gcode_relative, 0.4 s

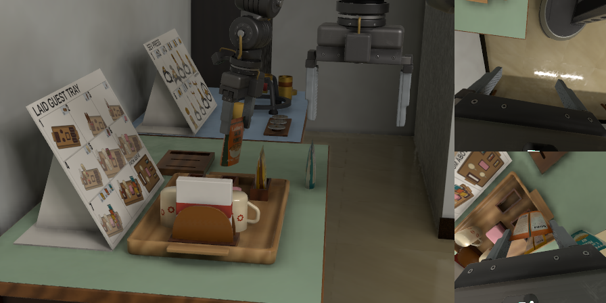R 577 -267 158, 14 -2 -99, -44 -90 -5, 77. L 360 321 323, 0 0 -100, -99 15 0, 110. Base. Camera 439 1334 546, 9 -96 -27, -99 -10 2

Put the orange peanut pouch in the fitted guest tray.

T1 G91 G1 X-0.1 Y22.5 Z-2.3 A0.1 B-0.8 C15.8 S71.2
